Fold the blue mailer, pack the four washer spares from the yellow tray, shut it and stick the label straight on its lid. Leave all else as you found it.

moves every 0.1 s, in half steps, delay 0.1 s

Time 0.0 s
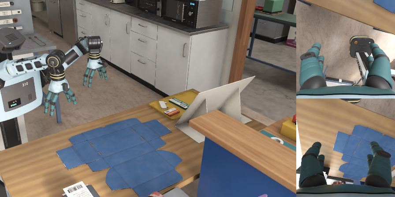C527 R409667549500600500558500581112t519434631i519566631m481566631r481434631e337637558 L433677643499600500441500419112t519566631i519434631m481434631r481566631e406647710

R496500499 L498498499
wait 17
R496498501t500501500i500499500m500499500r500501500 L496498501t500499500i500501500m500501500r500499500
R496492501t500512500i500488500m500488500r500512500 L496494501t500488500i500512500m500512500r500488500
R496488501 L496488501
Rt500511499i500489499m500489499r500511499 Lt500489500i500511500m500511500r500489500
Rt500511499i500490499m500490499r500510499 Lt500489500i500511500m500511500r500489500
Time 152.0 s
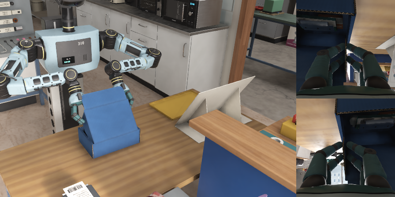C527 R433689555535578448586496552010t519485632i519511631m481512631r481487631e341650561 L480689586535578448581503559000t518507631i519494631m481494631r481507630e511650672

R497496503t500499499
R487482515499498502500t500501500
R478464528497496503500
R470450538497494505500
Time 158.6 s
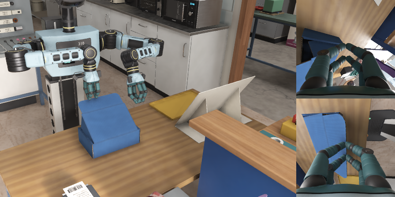C527 R438673586507599489447513584000t519494630i519505631m481506630r481497631e364619560 L496675583524587458576456452000t518507632i519493632m481494632r481508632e515636675

R479570532471498480500 L459528413510598463500
R480572529471500480500 L452532411506598464500r500494498
R481574525468500479500t500503499i500494497m500497498r500503498 L449534407504600464500
R485576522468500479500t500502499i500495498r500502498 L447534408504600464500
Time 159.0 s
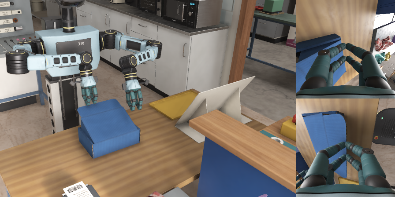C527 R435684590517595473449532580000t519494630i519505631m481505631r481497630e365621560 L491679570519587454533450420000t518506631i519494632m481495631r481508631e512636665

R486576520468500479500m500498498e544528510 L447534408504600464500
R488572517471500480500m500499499r500501499 L447534408506598464500i500506497r500495498
R491552514480498484500m500500499r500500499 L447534408506598466500t500497498m500505497
R494530510 L447534408506598466500
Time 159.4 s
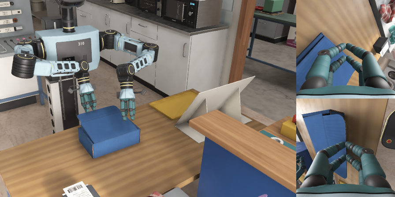C527 R433696593527586457454551573000t519493630i519506631m481505630r481497629e371626561 L483685555509586450478452415000t518506631i519494632m481495631r481508631e506637654

Rm500501499r500499499 L448536410504600466500
Rt500502499m500500499 L447544414502596467500t500497499m500505498
Rt500505498i500491496m500495498r500506497 L451570434502580473500i500505497
Rm500494498 L459594458501558479500r500496498
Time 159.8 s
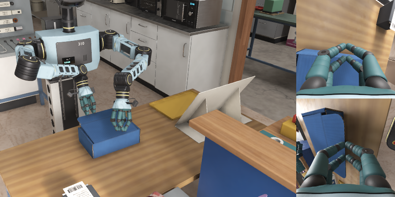C527 R432699593531583453455556570000t519493631i519506631m481508629r481494629e373628562 L476690541498588452431464438000t518507631i519495631m481495631r481508631e496638642

Rm500493498r500507498 L471586482501536487500
Rr500507498 L481564498i500505498
Rm500493498r500508498 L487540507t500498499m500505498
R500502502498500500500 L492526510i500505498
